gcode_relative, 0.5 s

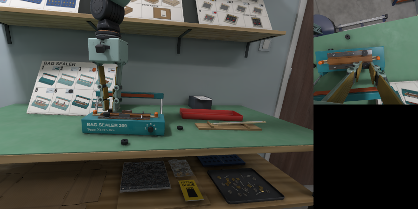R 642 -486 96, 0 0 -100, 94 -34 0, 31. Base. Camera 540 101 237, -14 -96 -23, -99 13 4

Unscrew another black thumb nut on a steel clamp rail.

G91 G1 X0.0 Y0.0 Z0.0 A0.0 B-0.1 C-43.1 S30.6
